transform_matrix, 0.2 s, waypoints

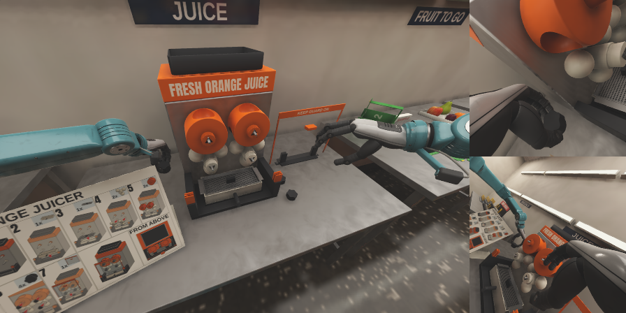R 505 -228 342, 26 51 -82, 37 73 58, 57, tips 16 11 124, 24 82 125, 6 83 125. L 585 289 200, 5 1 -100, -100 2 -5, 38, tips 16 -20 124, 23 -72 125, 6 -72 125. Base. Head 3 39. Camera 165 4 594, 77 4 -63, 5 -100 0
right matrix: -0.893 0.368 0.259 0.505 0.450 0.730 0.514 -0.228 0.000 0.576 -0.818 0.342; gripper: 0.057; thumb: 0.016 0.011 0.124; index: 0.024 0.082 0.125; middle: 0.006 0.083 0.125
left matrix: -0.017 -0.999 0.050 0.585 -1.000 0.018 0.009 0.289 -0.010 -0.050 -0.999 0.200; gripper: 0.038; thumb: 0.016 -0.020 0.124; index: 0.023 -0.072 0.125; middle: 0.006 -0.072 0.125
base: 0.000 0.000 0.000
head: 0.048 0.687

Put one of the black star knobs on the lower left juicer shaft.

right matrix: -0.887 0.379 0.263 0.505 0.461 0.730 0.505 -0.228 -0.001 0.569 -0.822 0.342; thumb: 0.015 0.010 0.124
left matrix: -0.121 -0.940 0.319 0.561 -0.991 0.133 0.017 0.232 -0.058 -0.314 -0.948 0.213; gripper: 0.023; thumb: 0.016 -0.038 0.120; index: 0.023 -0.063 0.124; middle: 0.006 -0.064 0.123
head: 0.046 0.687
